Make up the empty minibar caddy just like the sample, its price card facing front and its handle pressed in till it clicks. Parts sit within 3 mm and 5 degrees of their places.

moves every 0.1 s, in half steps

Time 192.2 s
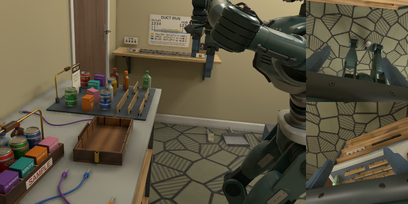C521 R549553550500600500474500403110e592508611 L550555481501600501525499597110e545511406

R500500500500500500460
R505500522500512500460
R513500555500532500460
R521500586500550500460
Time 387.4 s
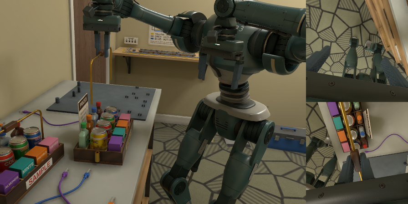C521 R461547473501600501400501507015e467507546 L550555449500600501433499574110e609511403

R533566441498500502500
R518582467
R507588489
R500588498
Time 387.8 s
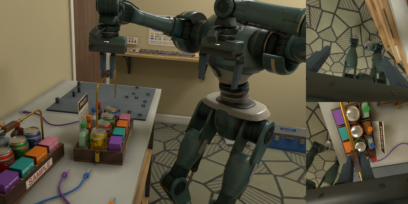C521 R466563465500600500400500507015e468513539 L550555449500600501433499574110e609511403

R498584500
R500574500
R500544500
R500514500
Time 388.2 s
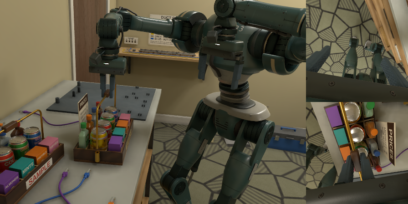C521 R466578465500600500400500507015e466520540 L550555449500600501433499574110e609511403

hold
hold
R500502502
R500506502502500498500
R500510502
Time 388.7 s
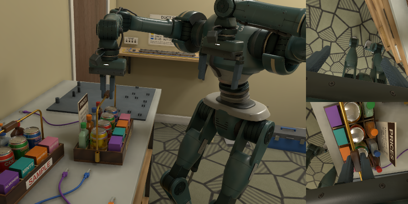C521 R466578465500600500400500507015e466521540 L550555449500600501433499574110e609511403

R500512500
R500514500
R500512500
R500508500
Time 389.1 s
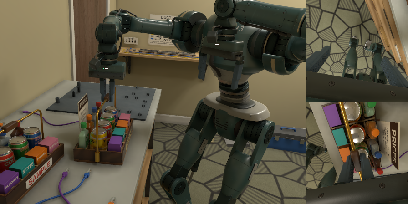C521 R466581465501600501400501507015e466522540 L550555449500600501433499574110e609511403

hold
hold
hold
R500508500
R500518500
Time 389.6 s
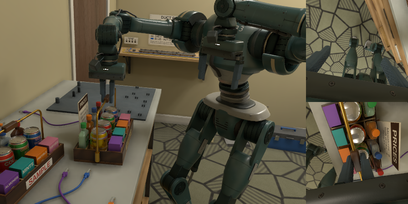C521 R466582465501600501400501507015e466522540 L550555449500600501433499574110e609511403

R500524500
R500522500
R500518500
R500516500
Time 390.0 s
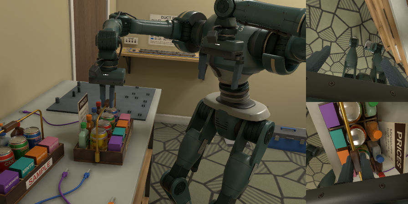C521 R466586465500600501400500507015e466524539 L550555449500600501433499574110e609511403

R500520500
R500526500
hold
R500526502
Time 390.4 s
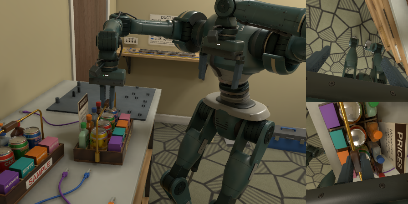C521 R466587465500600500400500507016e466525539 L550555449500600501433499574110e609511403

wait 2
R500514502
R500506502e500496502
R500500502e500494502
R500496502e501490496
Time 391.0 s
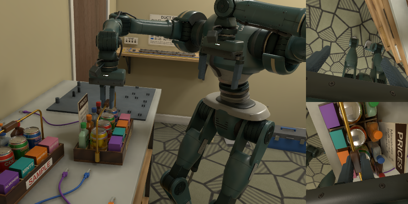C521 R466587465500600500400500507015e466524540 L550555449500600501433499574110e609511403

R500494502e501492496
Re501496496
hold
hold
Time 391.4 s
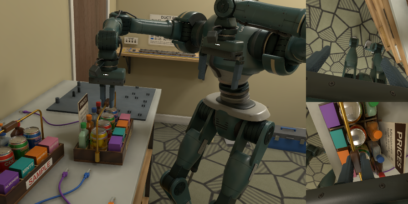C521 R466586465501600500400500507015e466523539 L550555449500600501433499574110e609511403

R500490500
R500480500
R500476500
R500480500
